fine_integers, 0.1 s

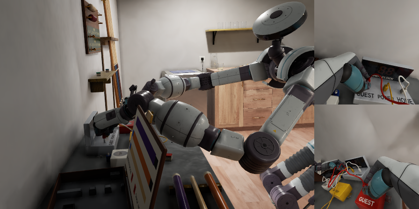R 886 2 89, -18 82 -54, 95 29 12, 1, tips 20 42 153, 24 72 155, 9 56 78. L 966 330 90, 29 -63 -72, -91 -41 -1, 0, tips 20 -43 153, 24 -72 156, 9 -56 79. Base. Camera 652 1478 441, 7 -98 -20, -100 -7 -4
88561,220,8936,-12928,-18626,-8415,150,1986,4199,15289,2448,7203,15505,876,5573,7806,96552,33032,8966,21765,-14049,8845,45,1990,-4326,15318,2397,-7230,15552,891,-5591,7856,0,0,0

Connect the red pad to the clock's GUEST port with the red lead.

88491,227,8787,-12927,-18625,-8419,0,2181,5449,14939,2646,5948,15053,874,5525,7849,96519,33068,8865,21766,-14046,8843,0,2219,-5732,14936,2650,-5834,15053,892,-5513,7857,0,11,1
